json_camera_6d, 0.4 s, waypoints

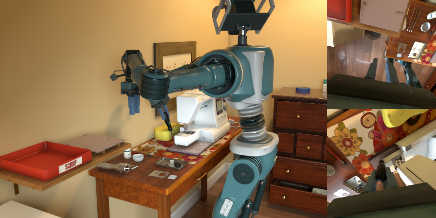R 11 41 1865, 33 92 21, 65 -39 65, 25. L -115 7 1325, 1 98 21, 51 -19 84, 23. Base. Camera 1382, -2 -98 -21
{"right": {"position": [0.011, 0.041, 1.865], "rotation": [-0.680, 0.078, 0.729, 0.652, -0.389, 0.650], "gripper": 0.025}, "left": {"position": [-0.115, 0.007, 1.325], "rotation": [-0.863, -0.096, 0.496, 0.505, -0.188, 0.842], "gripper": 0.023}, "base": [0.000, 0.000, 0.000]}

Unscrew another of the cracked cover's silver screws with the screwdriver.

{"right": {"position": [0.013, 0.040, 1.865], "rotation": [0.081, -0.256, 0.963, 0.937, -0.310, -0.161], "gripper": 0.000}, "left": {"position": [-0.115, 0.008, 1.325], "rotation": [-0.865, -0.092, 0.493, 0.501, -0.188, 0.845], "gripper": 0.023}, "base": [0.000, 0.000, 0.000]}
